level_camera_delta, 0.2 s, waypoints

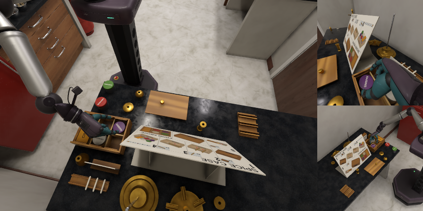R -200 593 202, 50 81 31, 55 -2 -84, 42, tips 15 8 125, 15 86 126, 6 44 74, -10 41 65, -22 40 59. Base. Camera 699, 0 90 45, 100 0 0

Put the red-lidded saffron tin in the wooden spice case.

R473486537500507500503t500498500i500501500m500500500r500499501l501500501 B500500500
